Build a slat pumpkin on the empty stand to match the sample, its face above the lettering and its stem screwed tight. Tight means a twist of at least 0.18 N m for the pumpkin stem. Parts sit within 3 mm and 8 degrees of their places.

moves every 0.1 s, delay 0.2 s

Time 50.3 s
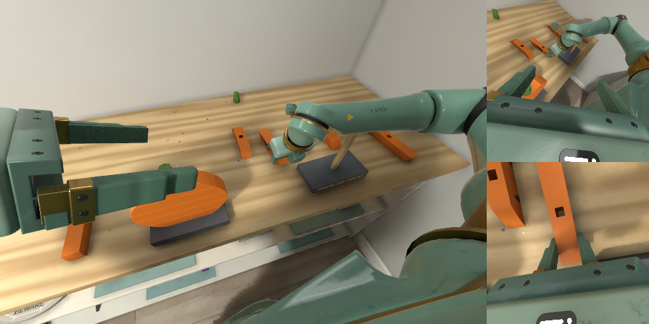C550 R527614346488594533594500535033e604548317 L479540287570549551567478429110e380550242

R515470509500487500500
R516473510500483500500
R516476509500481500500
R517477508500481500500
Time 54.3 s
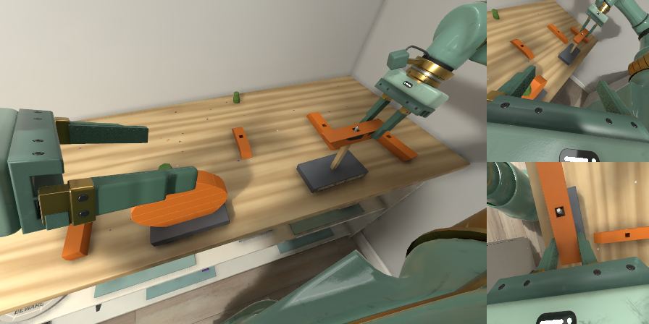C550 R574581339465593488468500595033e629537282 L479540287570549551567478429110e380550242

R501535500500500500500
R501535500
R501535500
R501532500
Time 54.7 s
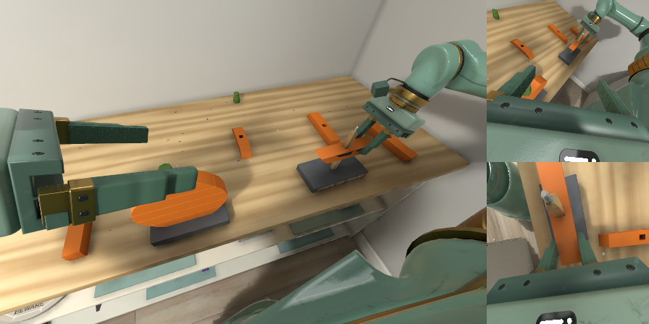C550 R574597339465593488467500595033e629537282 L479540287570549551567478429110e380550242

R501526500
R500517500
hold
R501502500
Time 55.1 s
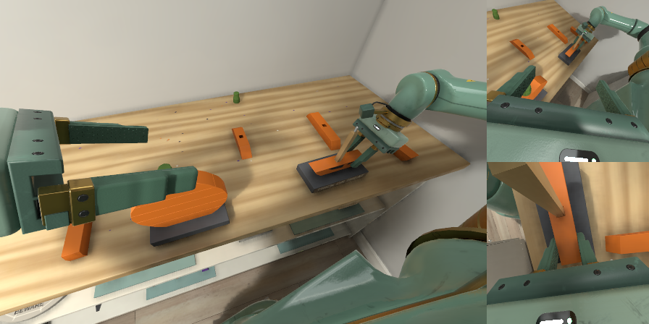C550 R574608339465593488468500595033e628537284 L479540287570549551567478429110e380550242

hold
hold
R500500500500500500500
hold
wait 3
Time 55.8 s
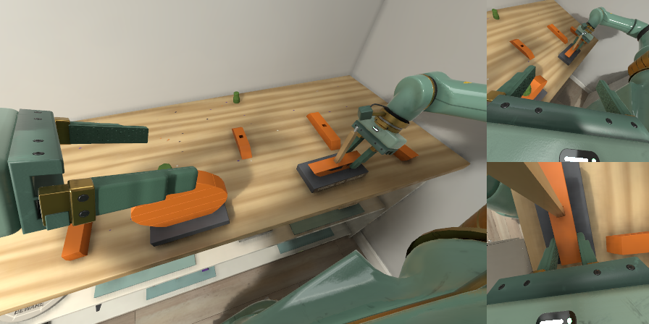C550 R574608339465593488468500595033e628537285 L479540287570549551567478429110e380551242

hold
hold
hold
R500500500500500500531
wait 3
R501496499
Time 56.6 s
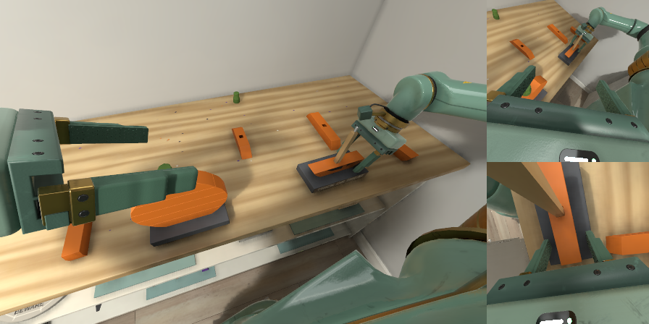C550 R574608339465593488467500595064e628537285 L479540287570549551567478429110e380550242

R504487501
R508477503501501500500
R514472506501507500500
R519473508500512500500
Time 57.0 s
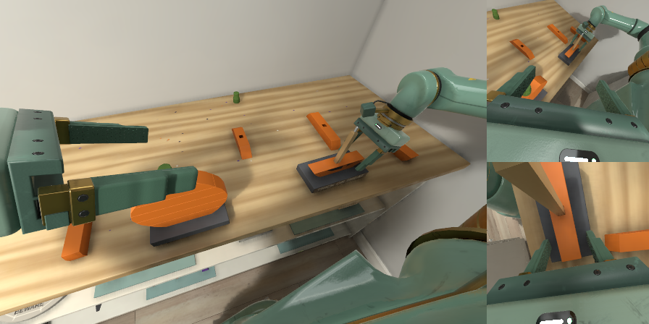C550 R576603339465593488468500595064e629537283 L479540287570549551567478429110e380550242

R521479509499516500500
R520486509500518500500
R519490509500519500500
R519491509500519500500
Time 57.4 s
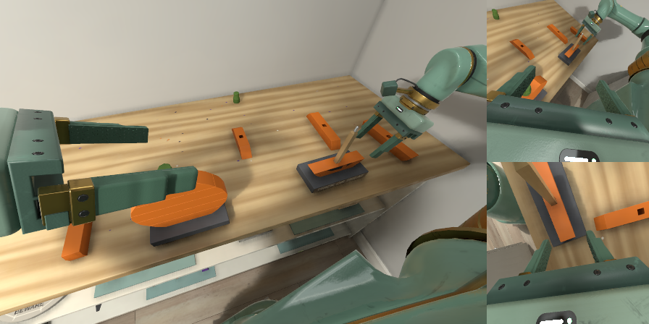C550 R584595343463593496489500599064e630535278 L479540287570549551567478429110e380550242

R519492509500518500500e502503492
R520493509500518500500
R521494509500519500500
R521495510500519500500
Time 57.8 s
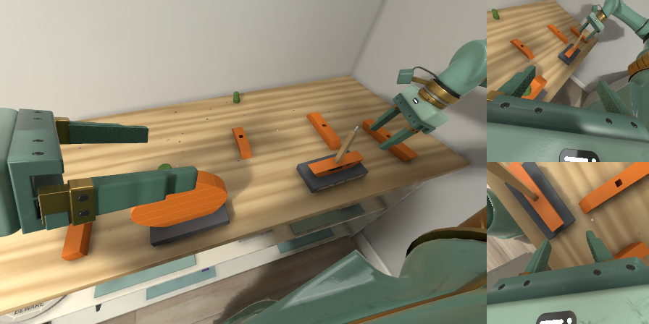C550 R592591347464593506516500599064e631536274 L479540287570549551567478429110e380551242

R521496510500518500500
R521497509500518499500
R522498509500519499500
R522498509500519500500
